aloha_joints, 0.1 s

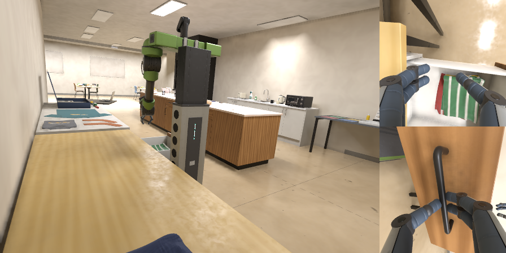R joints 44 1 60 22 -79 -135, 334 -268 691, 11 92 -38, 5 37 93, 6, tips 0 -10 143, 12 12 145, -12 13 145. L joints -19 18 85 29 -87 105, 577 18 883, 15 13 -98, -6 -99 -14, 46, tips 0 32 146, 12 -31 147, -12 -31 147. Torso joints 675. Base. Camera -1294 899 1309, 78 -59 -21, -59 -80 7
[-0.334, 0.312, 1.489, 0.500, -1.521, 1.829, 0.36, 0.000, 0.032, 0.146, 0.012, -0.031, 0.147, -0.012, -0.031, 0.147, 0.776, 0.013, 1.044, 0.388, -1.381, -2.359, 0.05, 0.000, -0.010, 0.143, 0.012, 0.012, 0.145, -0.012, 0.013, 0.145, 0.675, 0.000, 0.000, 0.000]

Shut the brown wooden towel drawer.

[-0.334, 0.312, 1.490, 0.500, -1.521, 1.829, 0.36, 0.000, 0.032, 0.146, 0.012, -0.031, 0.147, -0.012, -0.031, 0.147, 0.755, -0.006, 1.069, 0.393, -1.379, -2.339, 0.00, 0.000, 0.011, 0.132, 0.012, -0.006, 0.137, -0.012, -0.005, 0.137, 0.675, 0.000, 0.000, 0.000]
